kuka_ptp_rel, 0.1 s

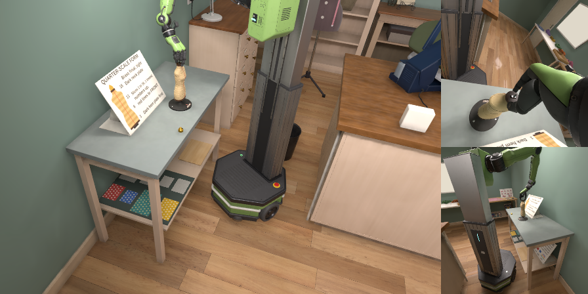R joints -56 130 105 36 44, 375 -293 1045, 1 0 -100, -13 99 0, 15, tips 15 27 124, 14 69 126, 6 45 63, -10 43 56. Torso joints 850. Base. Camera 1218 1094 1811, -50 -59 -64, -79 61 6

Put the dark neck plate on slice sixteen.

GRIP(0.7)
SET_thumb({thumb_x -0.7, thumb_y -5.0, thumb_z 1.3})
SET_index({index_x -1.0, index_y 6.3, index_z 1.6})
